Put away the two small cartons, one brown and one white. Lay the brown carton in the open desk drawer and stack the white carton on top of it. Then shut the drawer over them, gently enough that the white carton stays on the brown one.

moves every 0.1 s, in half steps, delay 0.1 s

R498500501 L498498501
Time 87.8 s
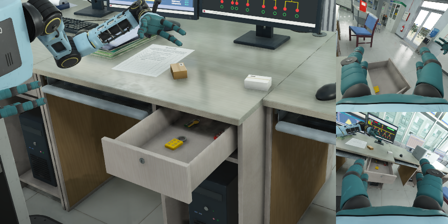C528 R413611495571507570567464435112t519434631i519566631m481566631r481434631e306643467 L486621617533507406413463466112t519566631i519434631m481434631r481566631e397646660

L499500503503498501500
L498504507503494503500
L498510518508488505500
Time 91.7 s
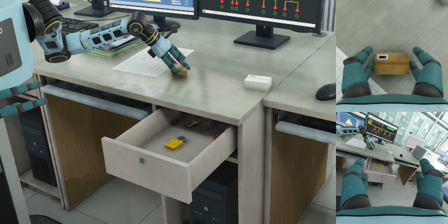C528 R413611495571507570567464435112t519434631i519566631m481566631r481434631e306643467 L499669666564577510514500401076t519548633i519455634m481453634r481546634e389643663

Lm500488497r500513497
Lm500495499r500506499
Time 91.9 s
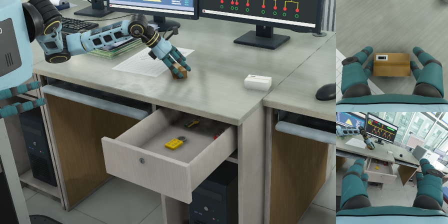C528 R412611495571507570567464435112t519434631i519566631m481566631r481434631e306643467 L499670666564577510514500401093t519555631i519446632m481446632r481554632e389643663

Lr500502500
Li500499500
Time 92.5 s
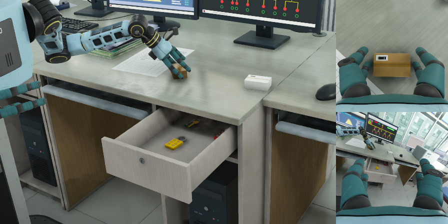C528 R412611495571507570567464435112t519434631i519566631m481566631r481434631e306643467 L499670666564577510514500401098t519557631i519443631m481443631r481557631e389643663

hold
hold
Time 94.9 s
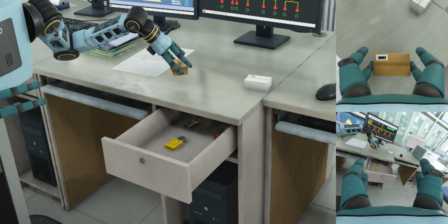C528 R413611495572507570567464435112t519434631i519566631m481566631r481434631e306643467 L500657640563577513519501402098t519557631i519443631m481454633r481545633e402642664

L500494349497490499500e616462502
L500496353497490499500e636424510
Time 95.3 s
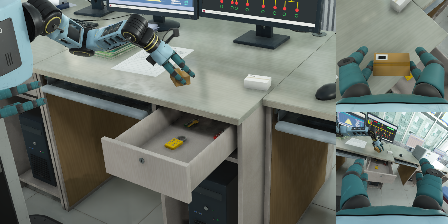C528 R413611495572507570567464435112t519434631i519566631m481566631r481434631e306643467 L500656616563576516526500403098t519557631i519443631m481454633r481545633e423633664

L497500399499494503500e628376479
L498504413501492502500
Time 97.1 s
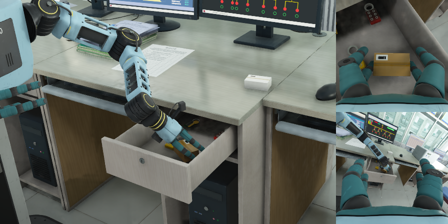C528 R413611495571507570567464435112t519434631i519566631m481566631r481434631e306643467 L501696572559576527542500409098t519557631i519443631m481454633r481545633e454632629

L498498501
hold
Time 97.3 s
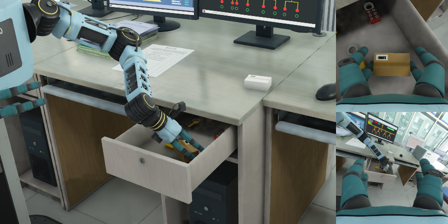C528 R413611495571507570567464435112t519434631i519566631m481566631r481434631e306643467 L501696572559577527542500409098t519557631i519443631m481454633r481545633e454632629

L498502501
L498510501
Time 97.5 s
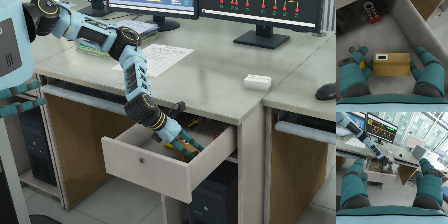C528 R413611495571507570567464435112t519434631i519566631m481566631r481434631e306643467 L501696572558577527542500409098t519557631i519443631m481454633r481545633e454632629

L498520501
L499528498
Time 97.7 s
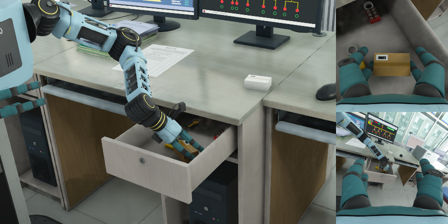C528 R413611495571507570567464435112t519434631i519566631m481566631r481434631e306643467 L501697572558577527542500409098t519557631i519443631m481454633r481545633e454633629

L497528499e502504487
L497524499e503498486
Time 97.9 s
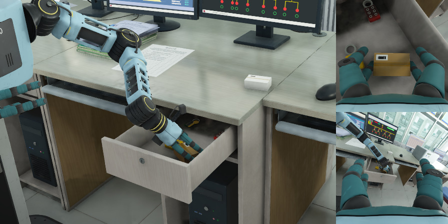C528 R413611495571507570567464435112t519434631i519566631m481566631r481434631e306643467 L501700572558577527542500409098t519557631i519443631m481454633r481545633e454634628

L498516501e505494490
Le504496492
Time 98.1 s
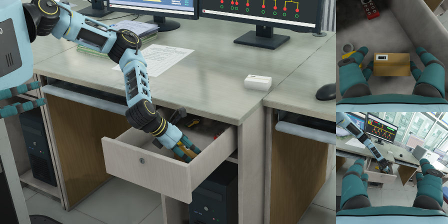C528 R413611495571507570567464435112t519434631i519566631m481566631r481434631e306643467 L501702572558577527542500409098t519557631i519443631m481454633r481545633e454633627

hold
L498500501
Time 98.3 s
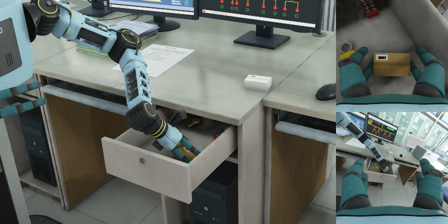C528 R413611495571507570567464435112t519434631i519566631m481566631r481434631e306643467 L501703572558577527542500409098t519557631i519443631m481454633r481545633e454633627

hold
hold
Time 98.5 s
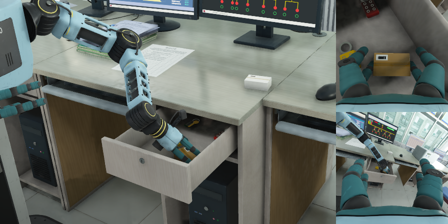C528 R412611495571507570567464435112t519434631i519566631m481566631r481434631e306643467 L501703572558577527542500409098t519557631i519443631m481454633r481545633e454633627

Lm500492500r500509500
Lm500491499r500511499
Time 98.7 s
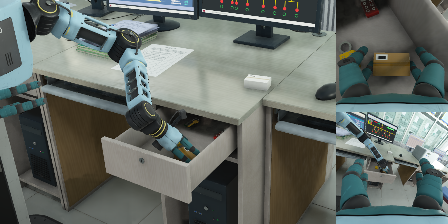C528 R412611495571507570567464435112t519434631i519566631m481566631r481434631e306643467 L501703572558577527542500409098t519557631i519443631m481454633r481546633e454633627

Lm500489499r500513498
Lm500490499r500511498
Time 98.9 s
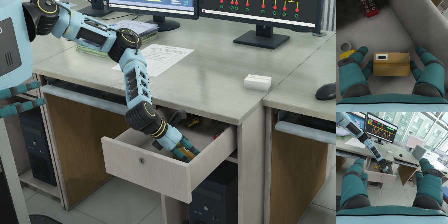C528 R412611495571507570567464435112t519434631i519566631m481566631r481434631e306643467 L501703572558577527542500409098t519557631i519443631m481448633r481552633e454633627

Lm500495499r500505499
Lr500501500
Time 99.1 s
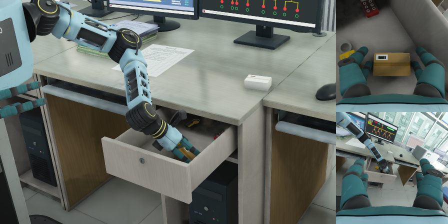C528 R413611495571507570567464435112t519434631i519566631m481566631r481434631e306643467 L501703572558577527542500409098t519557631i519443631m481443632r481559631e454633627

Lm500500499r500498500
hold
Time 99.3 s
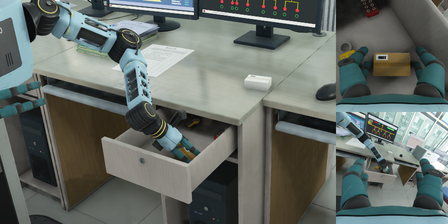C528 R412611495571507570567464435112t519434631i519566631m481566631r481434631e306643467 L501703572558577527542500409098t519557631i519443631m481442632r481559631e454633627

hold
L498488501t500495500i500505500m500504500r500496500
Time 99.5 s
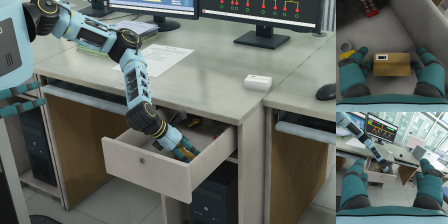C528 R412611495571507570567464435112t519434631i519566631m481566631r481434631e306643467 L501703572558577527542500409098t519557631i519443631m481442631r481558632e454633627

L498472501m500505500
L500444500t500495500i500505500r500496500
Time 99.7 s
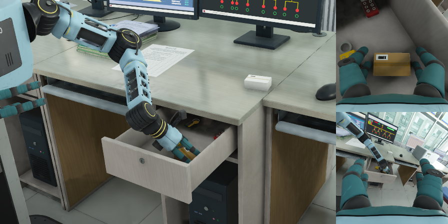C528 R413611495571507570567464435112t519434631i519566631m481566631r481434631e306643467 L501702572558577527542500409094t519555631i519445631m481444631r481556632e454632627

L501416502i500503500m500504500r500496500
L501390502502510499500t500497501i500505501m500504501
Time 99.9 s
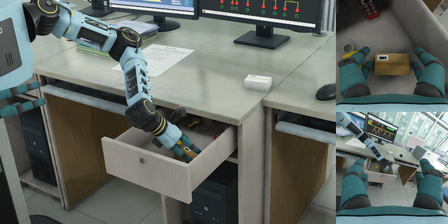C528 R413611495571507570567464435112t519434631i519566631m481566631r481434631e306643467 L501698572558577526541500409088t519552631i519447631m481447631r481554632e455630629

L499370503501520497500t500492501i500512501m500511501r500490501
L499358504501528497500t500501500i500501500m500501500r500499500
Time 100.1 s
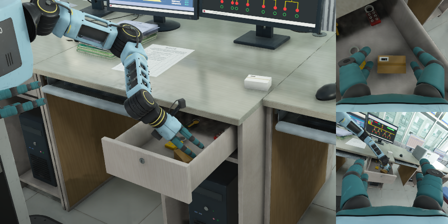C528 R413611495571507570567464435112t519434631i519566631m481566631r481434631e306643467 L501689572559577525539500408084t519550631i519450631m481449632r481551632e456626632

L504354511501532497500t500502499i500497499
L522362530501534497500
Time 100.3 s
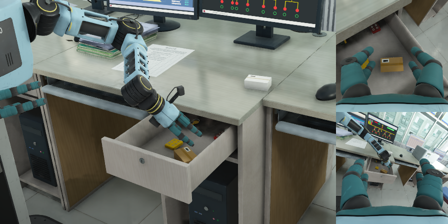C528 R412611495571507570567464435112t519434631i519566631m481566631r481434631e306643467 L501678572562576520531499405079t519549632i519453632m481452632r481548632e456621637

L543376553501534497500
L566402576501536496500
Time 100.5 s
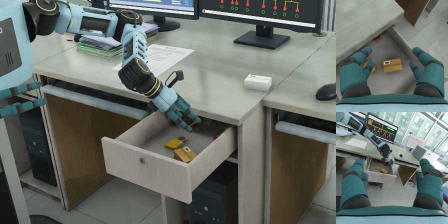C528 R412611495571507570567464435112t519434631i519566631m481566631r481434631e306643467 L503667574564576514522499403084t519551631i519450631m481450631r481550632e455615643

L583428593501536496500
L592454605499536496500
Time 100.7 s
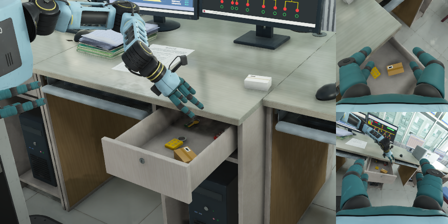C528 R412611495571507570567464435112t519434631i519566631m481566631r481434631e306643467 L508659580565575508512500401085t519551631i519449631m481450631r481551632e451609651

L595472610499534498500
L599482613499536496500
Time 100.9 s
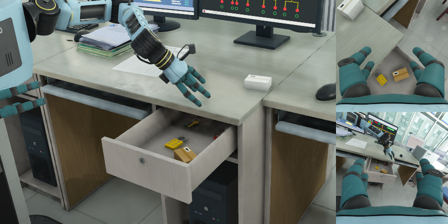C528 R412611495571507570567464435112t519434631i519566631m481566631r481434631e306643467 L516656588566575501502500400085t519551631i519449631m481449631r481551632e447604658

L601490614499536496500
L602494616499536496500
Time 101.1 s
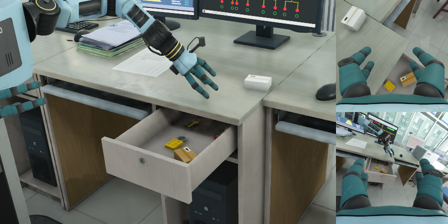C528 R413611495571507570567464435112t519434631i519566631m481566631r481434631e306643467 L524655597566575495493499400086t519551631i519449631m481449631r481551632e443600662

L600496617499536496500
L600494617500536494500
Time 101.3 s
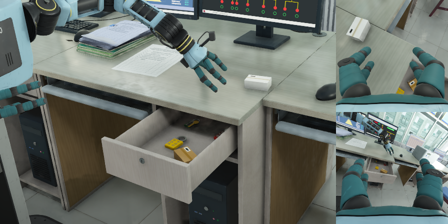C528 R413611495571507570567464435112t519434631i519566631m481566631r481434631e306643467 L532655606566575488482499402086t519551631i519449631m481449631r481551632e441598664

L600494617500534494500
L595494610500532494500
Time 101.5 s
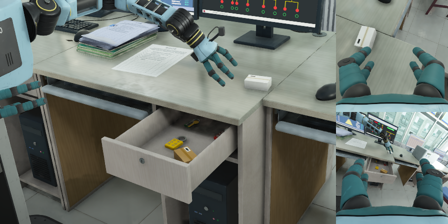C528 R413611495571507570567464435112t519434631i519566631m481566631r481434631e306643467 L540654615565574481472499404086t519551631i519449631m481449631r481551632e441598664

L587494598498528494500
L565496574498522494500
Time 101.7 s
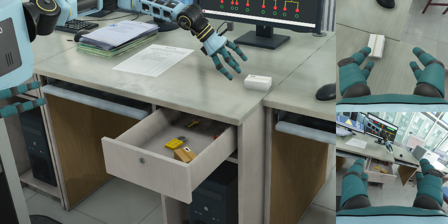C528 R413611495572507570567464435112t519434631i519566631m481566631r481434631e306643467 L548654624563573475464500407086t519551631i519449631m481449631r481551632e443600662

L544498552499516496500
L523500528
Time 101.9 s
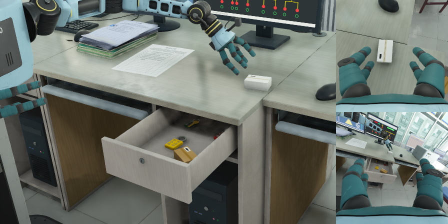C528 R413611495572507570567464435112t519434631i519566631m481566631r481434631e306643467 L553654630562572471458499409086t519551631i519449631m481449631r481551632e445602660

hold
hold
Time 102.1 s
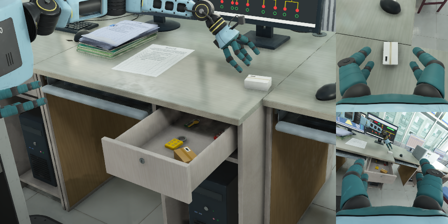C528 R413611495572507570567464435112t519434631i519566631m481566631r481434631e306643467 L555654632562572469456499410086t519551631i519449631m481449631r481551632e446603659

hold
hold
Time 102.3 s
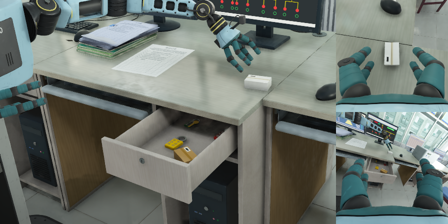C528 R413611495571507570567464435112t519434631i519566631m481566631r481434631e306643467 L556654632562572469456500410086t519551631i519449631m481449631r481551632e446603659

L507504495t500494501i500506501m500504500r500496500
L516514490r500491500
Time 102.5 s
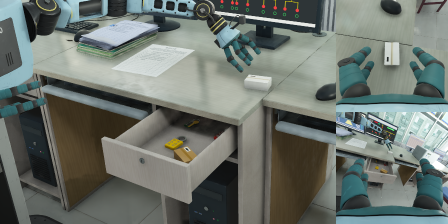C528 R413611495571507570567464435112t519434631i519566631m481566631r481434631e306643467 L556654632562572469456500410085t519551631i519449631m481449631r481551632e446603658

L530534483t500494500i500506500r500496499
L540552477t500496500i500504500m500504500r500496500
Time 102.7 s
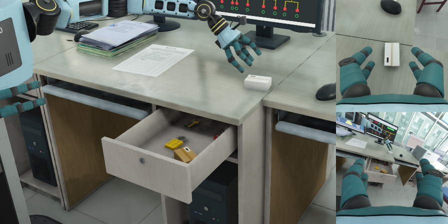C528 R413611495571507570567464435112t519434631i519566631m481566631r481434631e306643467 L557655631562572469456500410076t519546632i519453631m481452631r481546632e448605656

L541564479i500504500m500504500r500497500
L534566481t500498500m500504500r500497500
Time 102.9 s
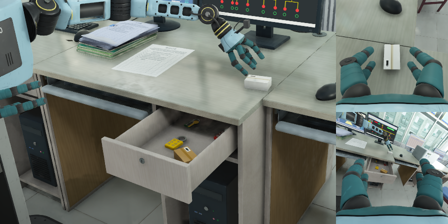C528 R413611495572507570567464435112t519434631i519566631m481566631r481434631e306643467 L561660630562572469455499411072t519543631i519455631m481454631r481545631e452609650

L521556488t500497500i500504500m500503500r500496500
L512540491t500491499i500513499m500512499r500487499
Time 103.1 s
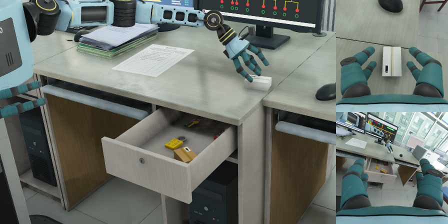C528 R413611495572507570567464435112t519434631i519566631m481566631r481434631e306643467 L564665628562572468455499411069t519542631i519457631m481456631r481543631e455612646

L505522496t500498500i500504500m500504500r500496500
L501510497t500503500i500497500m500499500r500503500
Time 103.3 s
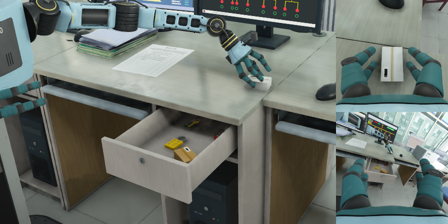C528 R413611495572507570567464435112t519434631i519566631m481566631r481434631e306643467 L565669628562572469455499410058t519537631i519463631m481461631r481537631e455614643

hold
hold
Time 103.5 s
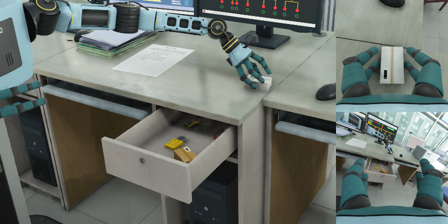C528 R413611495571507570567464435112t519434631i519566631m481566631r481434631e306643467 L565669627562572469456499410063t519540631i519461631m481460631r481539631e456614643

Li500498500r500502500
hold
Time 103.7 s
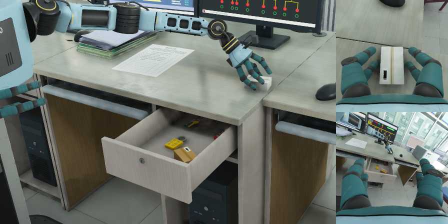C528 R413611495571507570567464435112t519434631i519566631m481566631r481434631e306643467 L565670627562572469456500410067t519542631i519458631m481458631r481542631e456614643

hold
hold
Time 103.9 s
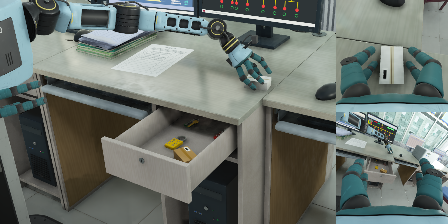C528 R413611495571507570567464435112t519434631i519566631m481566631r481434631e306643467 L565670627562572469456500410068t519542631i519458631m481458631r481542631e456614643

L497496499
hold
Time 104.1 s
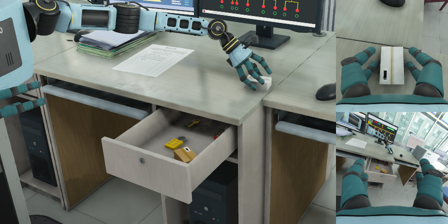C528 R413611495571507570567464435112t519434631i519566631m481566631r481434631e306643467 L565670627562572469456500410068t519542631i519458631m481458631r481542631e456614643

hold
L496496499
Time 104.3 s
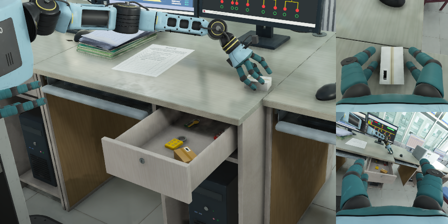C528 R413611495571507570567464435112t519434631i519566631m481566631r481434631e306643467 L565670627562572469456500410068t519542631i519458631m481458631r481542631e456614643

hold
hold
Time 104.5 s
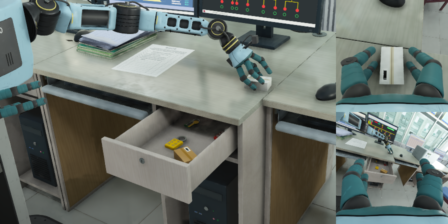C528 R413611495571507570567464435112t519434631i519566631m481566631r481434631e306643467 L565669627562572469456500410068t519542631i519458631m481458631r481542631e456614643

hold
Lm500516500r500484500
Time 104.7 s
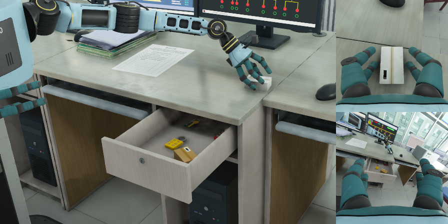C528 R413611495571507570567464435112t519434631i519566631m481566631r481434631e306643467 L565669627562572469456500410068t519542631i519458631m481458631r481542631e456614643

Lm500511502r500489502
Lm500511502r500489502
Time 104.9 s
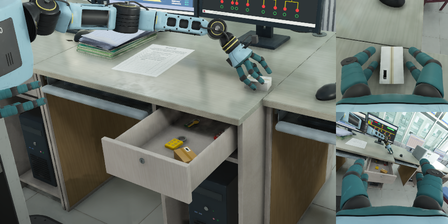C528 R413611495571507570567464435112t519434631i519566631m481566631r481434631e306643467 L565669627562572469456500410068t519542631i519458631m481465632r481535632e456614643

Lm500510501r500490501
Lm500511501r500489501
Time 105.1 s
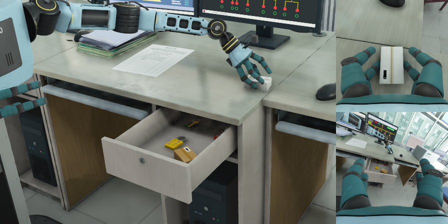C528 R413611495571507570567464435112t519434631i519566631m481566631r481434631e306643467 L565669627562572469456500410068t519542631i519458631m481468633r481532633e455614643

Lm500512500r500488500
Lr500488499
